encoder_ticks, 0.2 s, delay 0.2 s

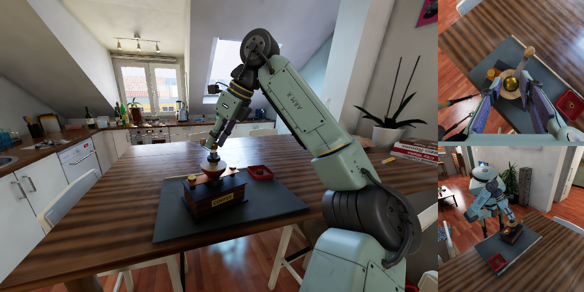R joints 37 112 -41 81 -62 110 -5, 654 128 225, 14 46 -88, 95 -30 0, 36. Torso joints 600. Base. Head 13 19. Camera 247 21 353, 92 21 -32, 22 -97 0
2474,3328,1585,2975,1343,3299,1995,36,600,0,0,2048,2195,2264

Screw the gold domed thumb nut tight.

2449,3382,1474,2821,1506,3342,1597,20,599,0,0,2048,2195,2264
